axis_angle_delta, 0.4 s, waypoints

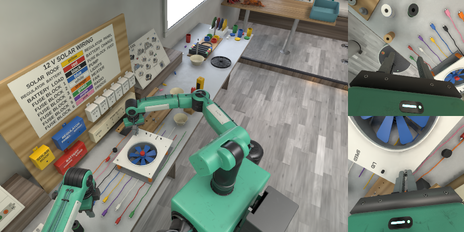R 698 -109 107, 1 -1 -100, 41 91 0, 8. L 409 334 253, 0 0 -100, 76 -65 -1, 56. Base. Camera -97 416 1160, 48 -52 -70, -73 -68 1

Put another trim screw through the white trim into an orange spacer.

right position: 0.0 0.0 -1.0; rotation: -0.04 -1.00 -0.03 0.1; gripper: 0.0
left position: -0.1 0.0 0.0; rotation: 0.99 -0.14 -0.07 0.1
base: 0.0 0.0 0.0
